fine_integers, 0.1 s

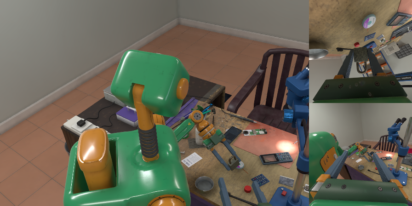R 266 -73 349, 7 99 -11, 96 -10 -25, 80. L 365 242 74, 50 -62 -61, 87 36 34, 42. Camera 51 -585 1018, 4 81 -59, 99 -11 -9
26641,-7259,34859,-14533,-10407,-10317,8000,36545,24225,7388,13847,17540,-2476,4163

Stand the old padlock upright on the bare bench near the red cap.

26645,-7278,34856,-14528,-10407,-10331,8000,36118,23484,6962,12228,18461,-3263,3162
